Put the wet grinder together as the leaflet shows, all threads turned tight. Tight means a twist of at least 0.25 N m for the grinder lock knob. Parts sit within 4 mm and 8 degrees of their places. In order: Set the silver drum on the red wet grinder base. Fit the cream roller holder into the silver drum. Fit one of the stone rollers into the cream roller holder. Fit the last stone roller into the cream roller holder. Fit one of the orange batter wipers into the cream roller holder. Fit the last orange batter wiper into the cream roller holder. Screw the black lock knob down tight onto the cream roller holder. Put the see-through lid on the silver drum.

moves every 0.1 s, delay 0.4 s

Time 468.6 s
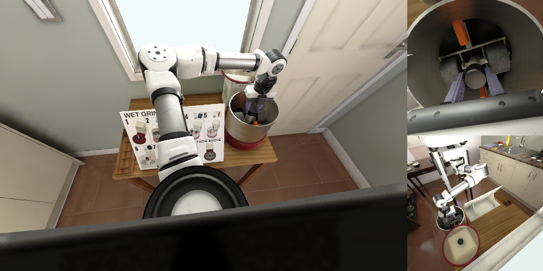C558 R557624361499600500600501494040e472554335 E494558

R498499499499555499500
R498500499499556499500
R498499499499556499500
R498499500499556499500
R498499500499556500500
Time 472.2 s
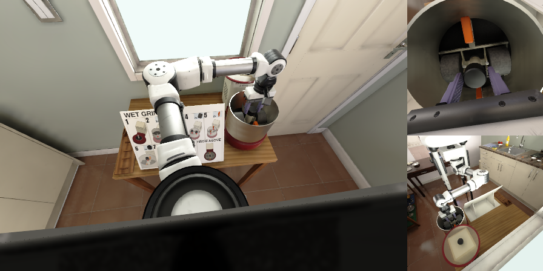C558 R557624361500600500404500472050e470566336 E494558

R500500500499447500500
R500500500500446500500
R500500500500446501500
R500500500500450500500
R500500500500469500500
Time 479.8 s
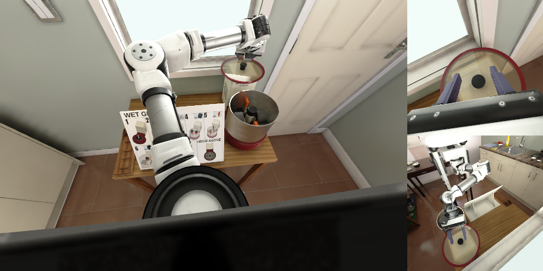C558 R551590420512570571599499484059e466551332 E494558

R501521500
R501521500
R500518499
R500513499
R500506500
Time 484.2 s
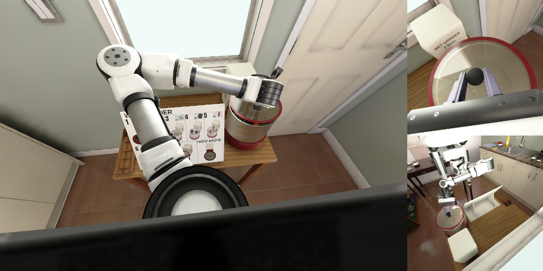C558 R558606363525570567594500465033e454551326 E494558

R500505499499500500500
R500505499
R500505499
R500505499
R500505500
R500505500
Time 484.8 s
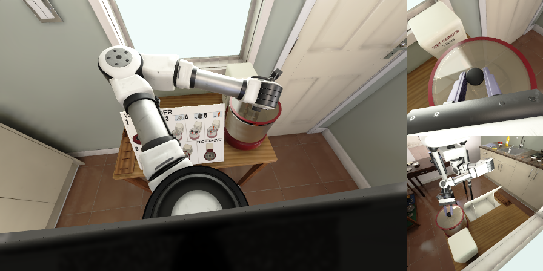C558 R558607363525570567594500465033e454551326 E494558

R500504500
hold
hold
R500501500500500499527
hold
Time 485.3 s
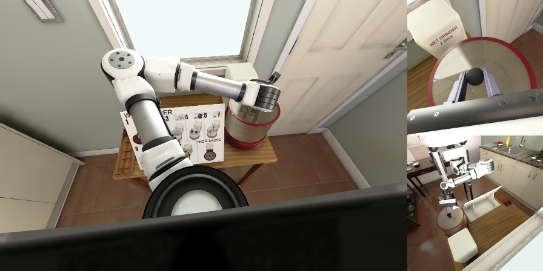C558 R558610362525570567594500465033e454553327 E494558

R500501500
hold
hold
hold
R499495499
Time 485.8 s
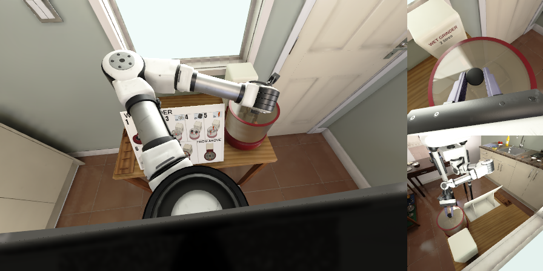C558 R558610363525570567594499465035e454554327 E494558

R499485497
R496473496e494481490
R492461497
R484457500
R472461506
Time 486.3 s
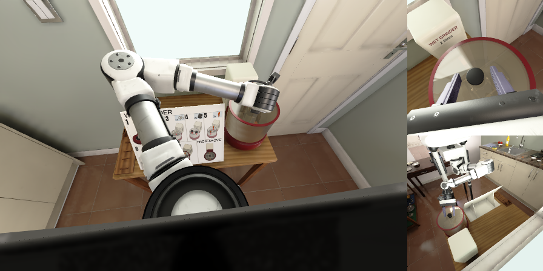C558 R558609362526570567594499465060e454553326 E494558

R464466511
R462470513
R468476511
R477483508
R486490505
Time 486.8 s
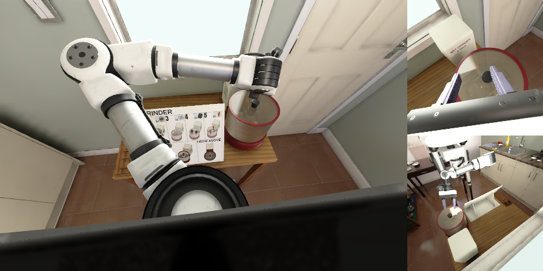C558 R549589363526570567594499465060e445544317 E494558

hold
hold
hold
hold
hold
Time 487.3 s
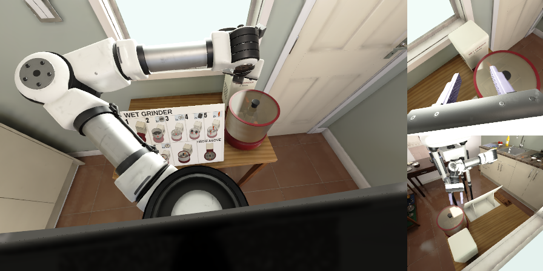C558 R536579367526570566594499465060e433544305 E494558

R500500501
hold
R500500500
hold
hold
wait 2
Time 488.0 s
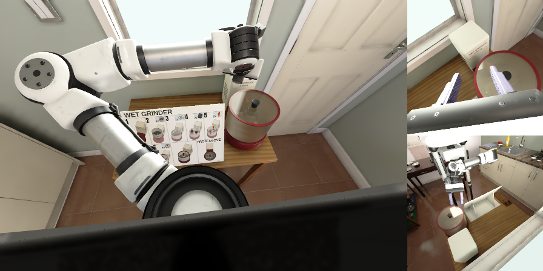C558 R536580367525570567594499465060e433544305 E494558

hold
hold
hold
hold
hold
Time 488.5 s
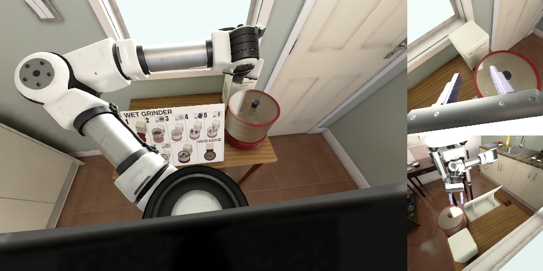C558 R536580367525570567594499465060e433544305 E494558

hold
hold
hold
hold
hold
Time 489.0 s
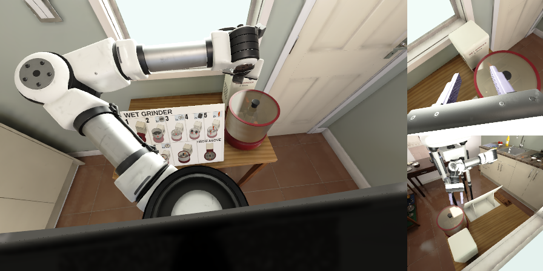C558 R536580367525570567594499465060e433544305 E494558

done
